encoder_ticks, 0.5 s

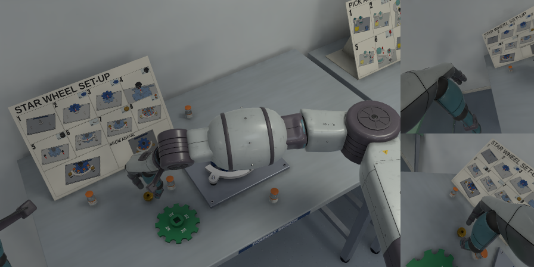R joints 134 53 -99 101 68 -61 48, 846 -243 45, 0 -1 -100, 99 12 -1, 23, tips 21 28 153, 22 88 155, 8 54 92. L joints 142 43 -75 102 75 -94 57, 778 144 314, 0 1 -100, -100 -1 0, 119, tips 22 14 152, 30 -130 154, 6 -130 154. Torso joints 291. Camera 267 107 946, 49 -49 -72, -75 -66 -6
3576,2654,920,3197,2818,1358,2594,23,21,28,153,22,88,155,8,54,92,3661,2536,1191,3208,2899,982,2693,119,22,14,152,30,-130,154,6,-130,154,291

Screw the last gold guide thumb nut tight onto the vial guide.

3559,2648,908,3196,2796,1377,2612,17,21,33,153,22,84,155,8,55,92,3659,2537,1190,3208,2898,984,2693,119,22,14,152,30,-130,154,6,-130,154,293
